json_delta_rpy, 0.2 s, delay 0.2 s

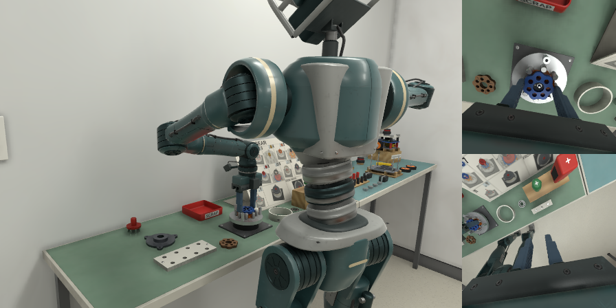R 336 -329 326, 0 0 -100, 1 -100 0, 26. L 366 13 78, 0 0 -100, 25 -97 0, 57. Base. Camera -599 629 503, 85 -48 -20, -49 -87 2

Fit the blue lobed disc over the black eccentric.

{"left": {"position": {"x": 0.2, "y": 0.1, "z": 0.4}, "rotation": {"roll": 0.2, "pitch": 0.1, "yaw": 0.0}, "grip": 0.66}}
